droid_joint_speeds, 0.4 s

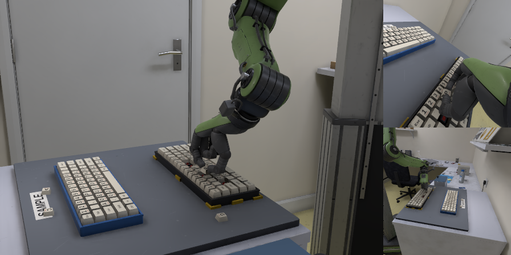R joints -28 30 102 -102 148, 157 -427 50, 3 -12 -99, -74 -67 5, 5, tips 18 31 106, 18 58 108, 7 44 68, -10 42 61. Torso joints 930. Base. Camera 934 -390 364, -96 -8 -28, -9 100 1

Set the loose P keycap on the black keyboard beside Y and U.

[-0.11, 0.00, -0.01, 0.11, 0.57, 0.97, 0.000, 0.000, 0.000, 0.000, 0.000, 0.000, 0.000, 0.000, 0.000, 0.000, 0.000, 0.000, 0.000, 0.000, 0.000, 0.000]
